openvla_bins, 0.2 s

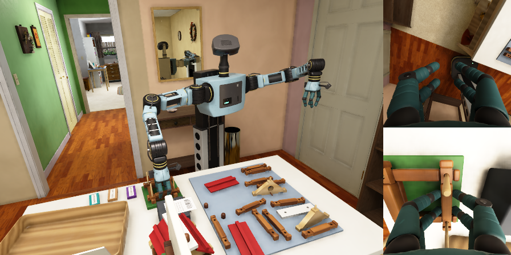R -127 294 1010, 6 93 35, 36 31 -88, 17, tips 19 -17 130, 19 16 131, -19 16 131, -19 -18 130. L 692 -136 1300, 6 93 36, -80 25 -54, 27, tips 19 22 131, 19 -22 131, -19 -22 131, -19 22 131. Base. Camera 674, -5 -93 -36

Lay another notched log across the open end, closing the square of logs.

128 128 128 128 128 128 49 128 127 128 128 129 128 128 129 128 128 127 128 128 128 128 128 128 128 61 128 128 128 128 128 128 128 128 128 128 128 128 128 128 128
